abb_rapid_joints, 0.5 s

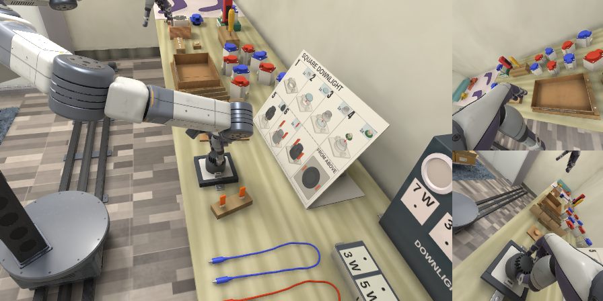R joints 62 89 -88 66 141 -70 -102, 390 -611 868, 0 0 -100, 48 88 0, 24, tips 15 20 125, 15 74 125, 7 44 74, -10 40 66, -21 39 59. L joints 75 2 -60 81 34 -99 60, 622 -67 1055, 0 0 -100, -100 0 0, 96, tips 15 12 123, 21 -106 124, 4 -106 125, -13 -107 122, -28 -104 102. Torso joints 697. Base. Camera -83 -1058 1468, 56 49 -67, 68 -73 4
T_ROB_R: MoveAbsJ [62.2,89.0,-87.5,65.5,140.6,-69.9,-102.4], vmax, fine, tool0;
T_ROB_R: g_MoveTo 23.7;
T_ROB_R: Set_thumb [15.1,19.9,124.6];
T_ROB_R: Set_index [14.7,73.7,125.3];
T_ROB_R: Set_middle [6.5,43.5,74.3];
T_ROB_R: Set_ring [-10.2,40.2,65.8];
T_ROB_R: Set_little [-21.1,39.0,59.4];
T_ROB_L: MoveAbsJ [75.4,1.7,-60.4,80.8,34.0,-99.2,59.8], vmax, fine, tool0;
T_ROB_L: g_MoveTo 96.0;
T_ROB_L: Set_thumb [15.0,12.0,123.1];
T_ROB_L: Set_index [21.1,-105.6,124.2];
T_ROB_L: Set_middle [4.0,-106.2,125.3];
T_ROB_L: Set_ring [-12.6,-106.9,121.5];
T_ROB_L: Set_little [-28.2,-104.4,102.2];
Set_torso [696.6];
Set_base [0.0,0.0,0.0];

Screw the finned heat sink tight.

T_ROB_R: MoveAbsJ [52.7,101.7,-85.6,89.3,133.7,-29.1,-54.9], vmax, fine, tool0;
T_ROB_R: g_MoveTo 6.1;
T_ROB_R: Set_thumb [17.3,42.4,119.2];
T_ROB_R: Set_index [17.8,50.8,120.0];
T_ROB_R: Set_middle [6.6,43.6,68.6];
T_ROB_R: Set_ring [-10.2,40.1,60.3];
T_ROB_R: Set_little [-20.3,40.0,55.0];
T_ROB_L: MoveAbsJ [75.5,1.6,-60.4,80.7,34.0,-99.1,59.7], vmax, fine, tool0;
Set_base [0.0,-0.1,0.0];
